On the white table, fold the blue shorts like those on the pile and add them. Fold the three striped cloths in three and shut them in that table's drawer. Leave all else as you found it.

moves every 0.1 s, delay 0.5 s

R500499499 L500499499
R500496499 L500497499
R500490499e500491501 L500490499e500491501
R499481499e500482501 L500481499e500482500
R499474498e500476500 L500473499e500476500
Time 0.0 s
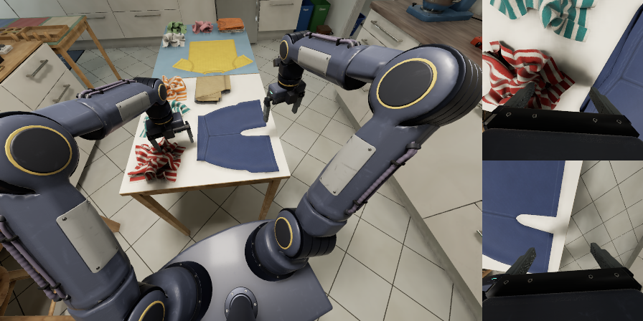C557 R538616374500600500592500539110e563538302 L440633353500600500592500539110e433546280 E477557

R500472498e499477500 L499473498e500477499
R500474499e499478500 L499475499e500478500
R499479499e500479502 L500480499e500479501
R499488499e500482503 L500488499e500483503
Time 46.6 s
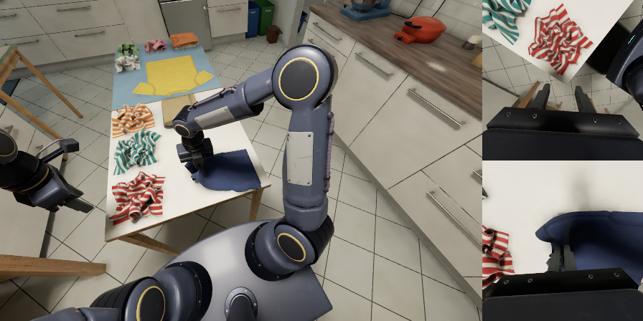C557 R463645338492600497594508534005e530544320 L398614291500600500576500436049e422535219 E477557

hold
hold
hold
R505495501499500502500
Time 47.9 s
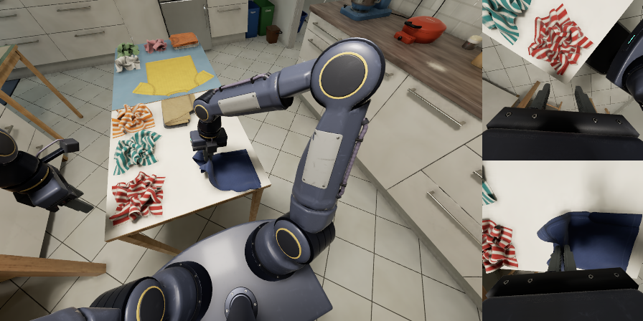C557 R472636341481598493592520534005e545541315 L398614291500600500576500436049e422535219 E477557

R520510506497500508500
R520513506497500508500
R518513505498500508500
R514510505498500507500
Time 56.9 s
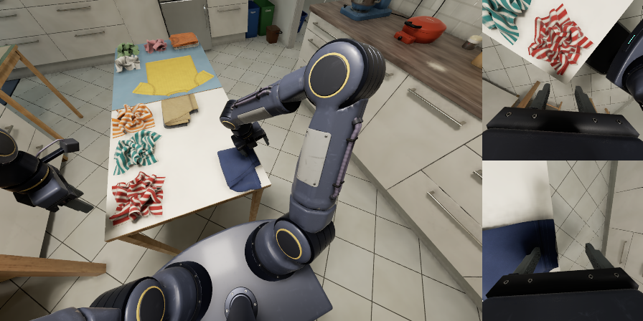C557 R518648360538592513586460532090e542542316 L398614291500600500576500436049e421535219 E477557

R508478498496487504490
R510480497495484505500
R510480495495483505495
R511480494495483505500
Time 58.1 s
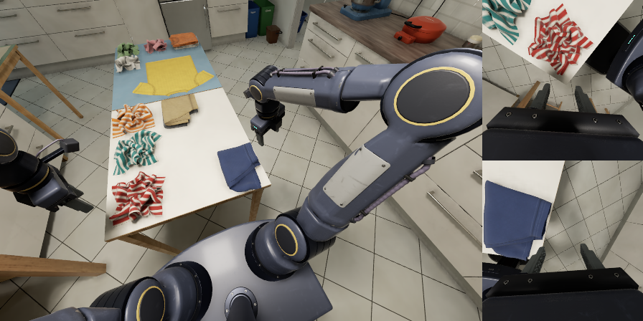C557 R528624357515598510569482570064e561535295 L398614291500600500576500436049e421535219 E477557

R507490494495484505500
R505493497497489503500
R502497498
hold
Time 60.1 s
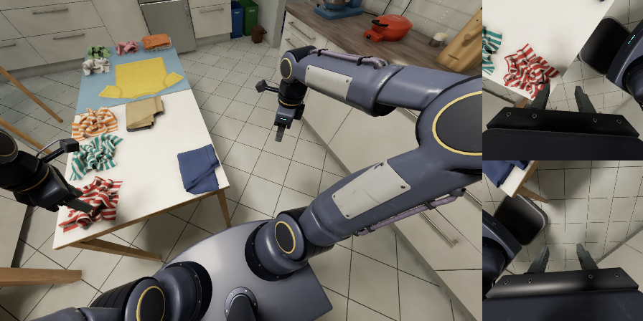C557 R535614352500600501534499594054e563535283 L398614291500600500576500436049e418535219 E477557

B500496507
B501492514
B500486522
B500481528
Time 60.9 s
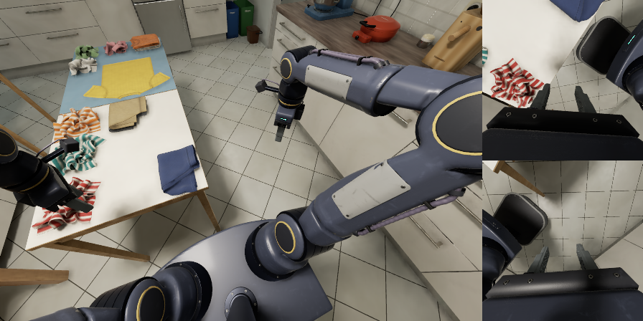C557 R535614352500600501534499594054e567535282 L398615291500600500576500436049e421535220 E477557

B502461560
B503457565
B503454571
B504451576
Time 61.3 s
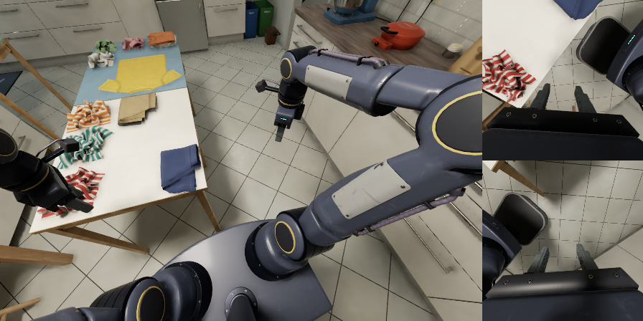C557 R535615352500600501534499594054e566535281 L398614291500600500576500436049e420535220 E477557

B503449579
B504447581
B504446583
B504444586
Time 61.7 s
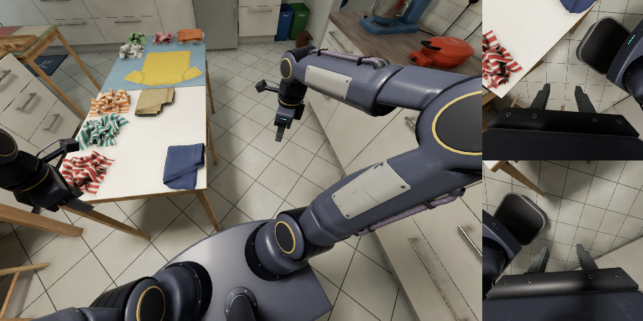C557 R535614352500600501534499594054e566535281 L398614291500600500576500436049e419535220 E477557

B504443588
B505441590
B505441590
B505442589
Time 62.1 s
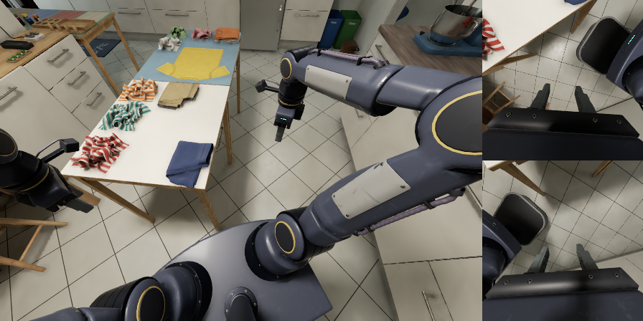C557 R535614352500600501534499594054e565535280 L398614291500600500576500436049e418535221 E477557

B505444587
B505442589
B504445584
B504446583
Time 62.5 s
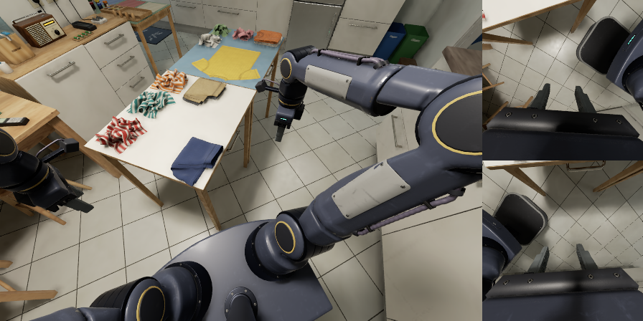C557 R535614352500600501534499594054e565535280 L398614291500600500576500436049e418535221 E477557

B504448581
B503450577
B503452573
B503457566
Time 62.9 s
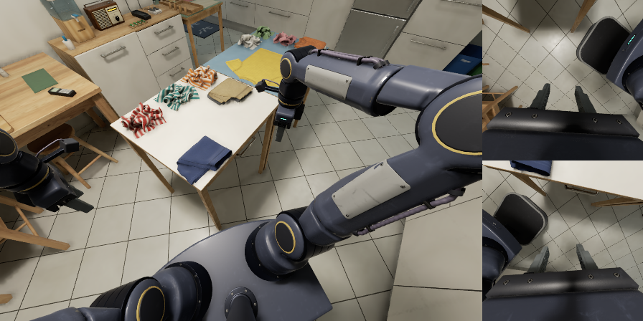C557 R535615352500600501534499594054e565535280 L398614291500600500576500436049e418535220 E477557

B503460562
B502463557
B501467551
B501471545
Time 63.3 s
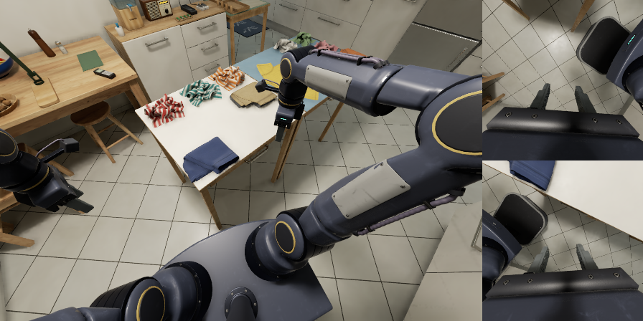C557 R535615352500600501534499594054e565535280 L398614291500600500576500436049e418535220 E477557

B501475538
B501479531
B500484524
B500489517
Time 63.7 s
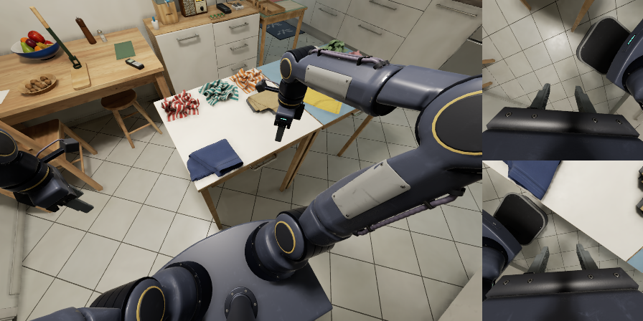C557 R535615352500600501534499594054e566535281 L398614291500600500576500436049e419535220 E477557

B500494509
B500496503
B501491500
B502481500
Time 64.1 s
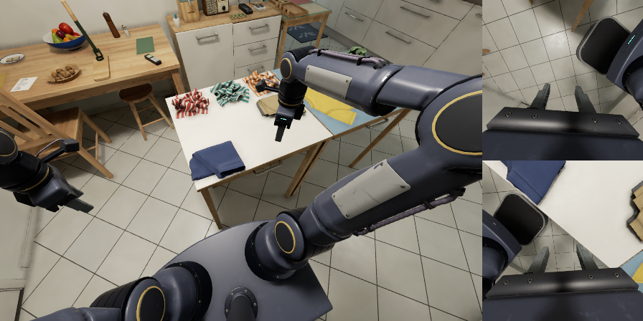C557 R535615352500600501534499594054e566535282 L398614291500600500576500436049e420535219 E477557

B503469500
B503458500
B504450500
B505442500
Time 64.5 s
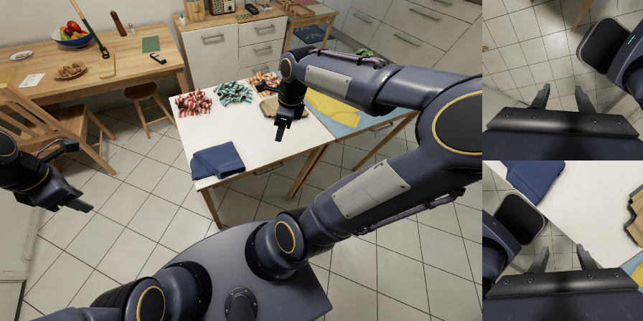C557 R535614352500600501534499594054e567535283 L398615291500600500576500436049e421535219 E477557

B506437500
B506431500
B506430500
B506429500
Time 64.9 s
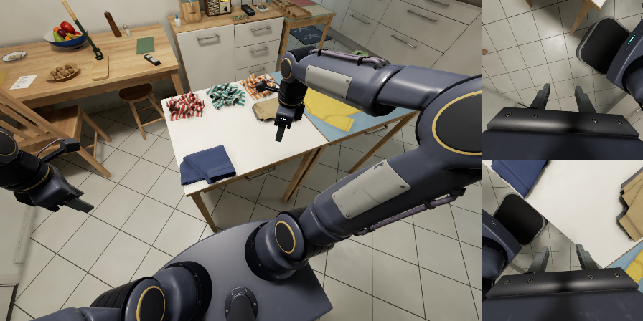C557 R535614352500600501534499594054e565535282 L398615291500600500576500436049e419535218 E477557

B506432500
B505436500
B505440500
B504448500
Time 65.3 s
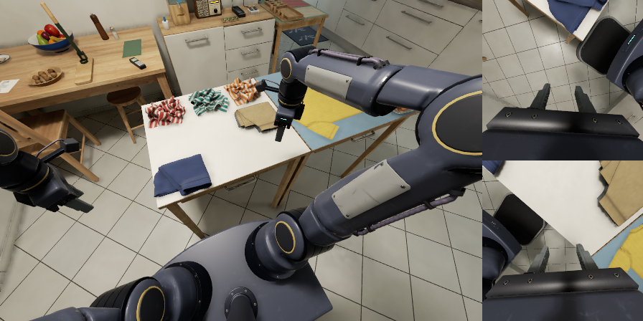C557 R535614352500600501534499594054e564535281 L398615291500600500576500436049e418535217 E477557

B504456500
B503466500
B502477500
B501488500
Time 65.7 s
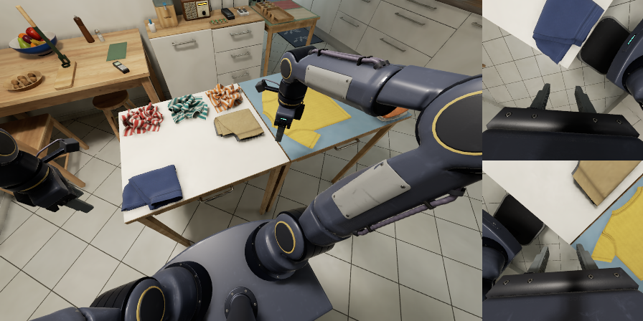C557 R535615352500600501534499594054e564535281 L398614291500600500576500436049e418535217 E477557

hold
hold
hold
hold
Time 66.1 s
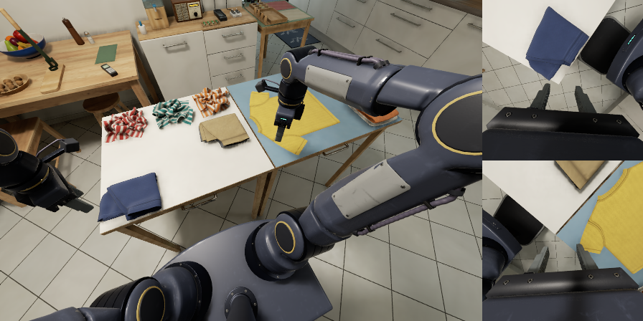C557 R535615352499600501534500594054e565535282 L398614291500600500576500436049e419535218 E477557

hold
E512500
E537499
E566498
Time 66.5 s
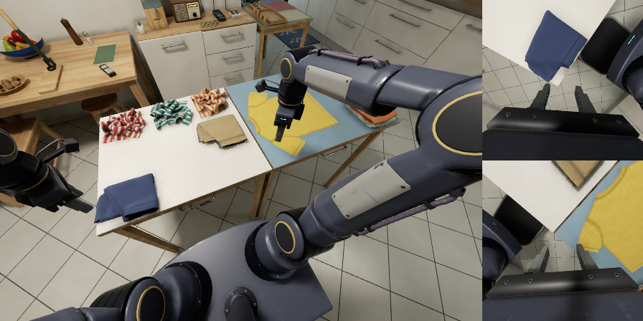C557 R535614352500600501534499594054e567535283 L398614291500600500577500436049e421535219 E477557

E584497
E580498
E555499
hold
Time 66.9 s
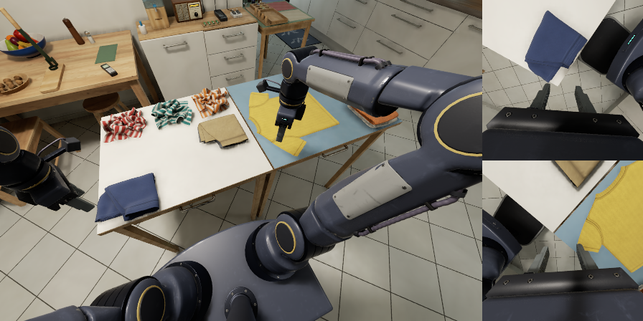C557 R537615351500600501536499593054e568535282 L399614293500600500575500434049e421535221 E478557

hold
hold
hold
hold
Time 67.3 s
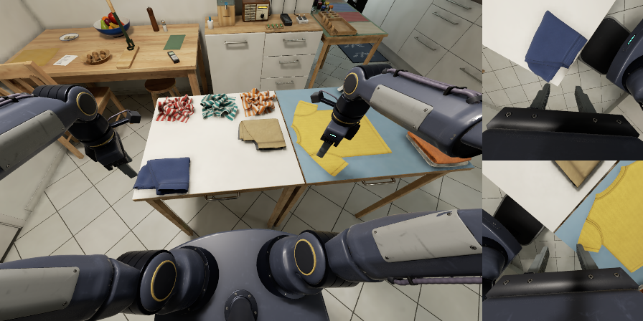C556 R572615335500600501563499578054e580535259 L423615321500600500551500414049e421535246 E496556

hold
R489501501500497501500 L500501501500502499500
R478502503499494502500 L499502504499504498503
R470503505499493502500 L499503506498504498500
R467503506499493502503 L499503507498504498500
R463503507499493503500 L499504508499504498500
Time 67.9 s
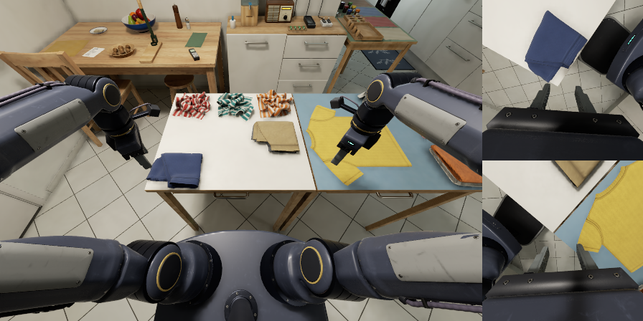C556 R579615330500600501568499574054e581535254 L429615326500600500546500411049e422535251 E500556

R459503508498492503500 L499504509499505498500
R458504508499493503500 L499503509499505498500
R455504509499493503500 L499503510499505498500
R452504509499493503500 L499504510499504498500
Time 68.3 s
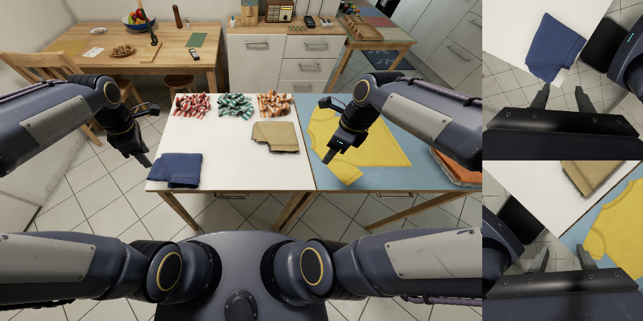C556 R570616332498600500562501579054e581535257 L428616328502600498542498409052e423535254 E500556

R449504510499492502500 L499505511499504498503
R449504510499493502500 L498504511499504498500
R447504510499493503500 L498504511498505497504
R446505510499493503500 L498505512498505497500
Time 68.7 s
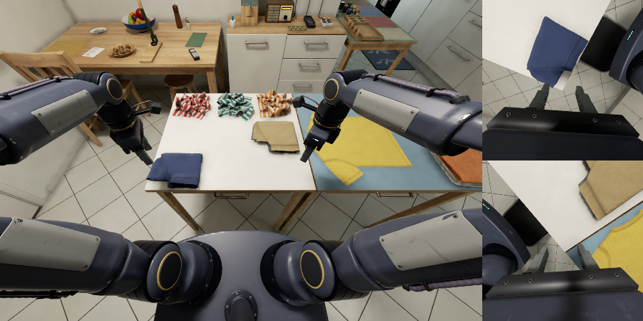C556 R553618335494600497553505585057e581535265 L428617332505600496535495407052e423535259 E500556

R447505511499493503500 L499506512499504498500
R447505511499493503500 L499505512499504498500
R447506510499493503503 L499505512499505498500
R447506510499492503500 L499506512499505498500
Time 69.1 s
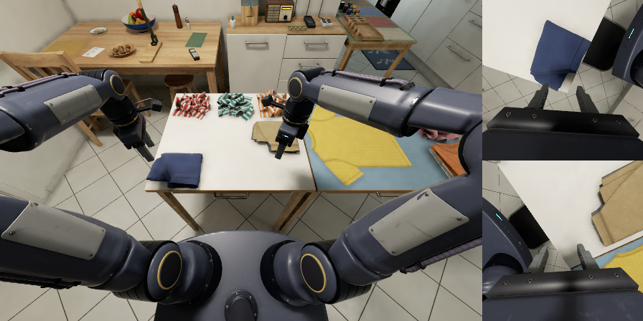C556 R532619339492600494544509589057e577537277 L427619337508600494529492405056e423535266 E500556

R449506510499493503500 L499506510499504498503
R451506509499493503500 L500506510499504498500
R453507509499493503500 L500506510499505498500
R455507508500493503500 L500507510499505498500
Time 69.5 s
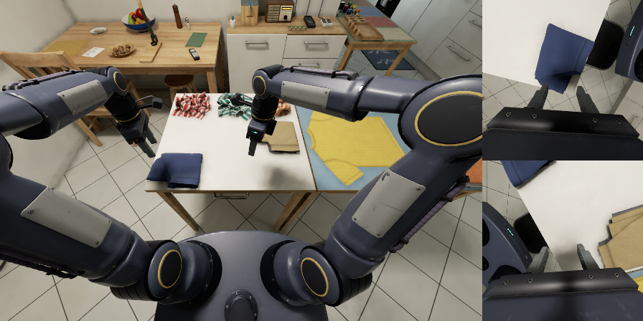C556 R510622344489599491534512593057e568540292 L427622343511599491523489403056e424537273 E500556

R457508508500493503500 L499507509498504498500
R460508507499493503500 L500508508498504498500
R463508507499493503500 L500508508499504498500
R467509506499493503500 L500508507499505498500
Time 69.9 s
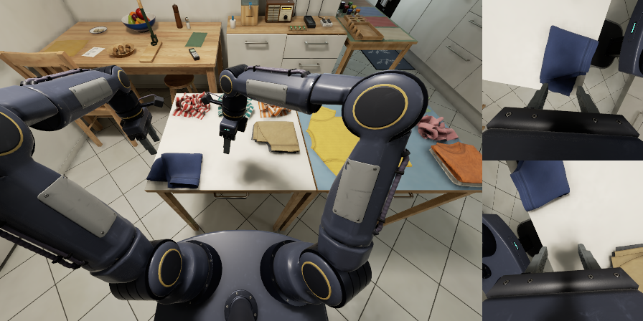C556 R489625348487598488524515596060e556546304 L426625347513598488516486402056e424539280 E500556

R471509505499493502500 L500509505499505498503
R476509504499493502500 L501509504499504498500
R480510503499493503500 L501510503499504498500
R484513502 L502513502
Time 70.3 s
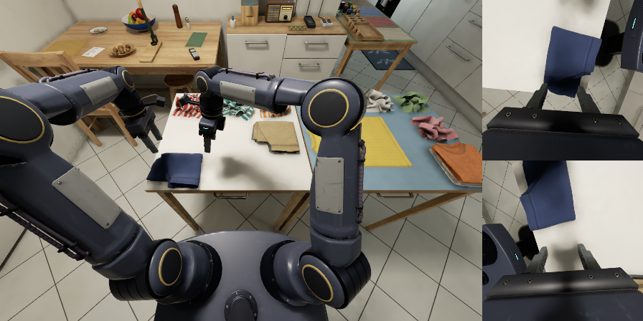C556 R472628352485598485513517598060e543554313 L426628351515598485509483402059e423542287 E500556

R487517502 L502516502
R488521501 L502520501
R490523501 L502523501
R492521501 L502522501
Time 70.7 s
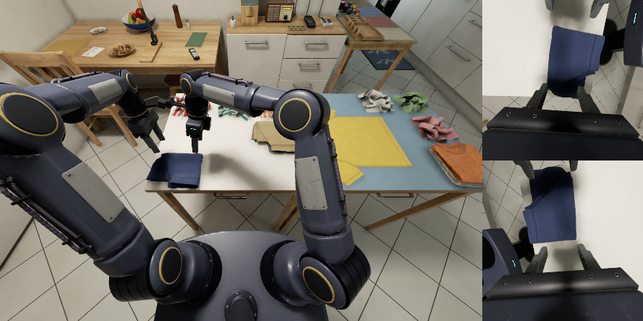C556 R460632354483597481503519598060e533562318 L426632354517597482502482402059e423544291 E500556

R494518501 L502519501
R497511500 L502510500
hold
hold
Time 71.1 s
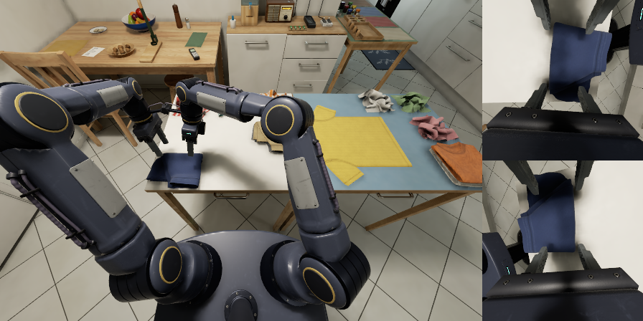C556 R454640355483597481500520598060e527568320 L426640355518597481500481402062e422547295 E500556

hold
hold
hold
R502499499
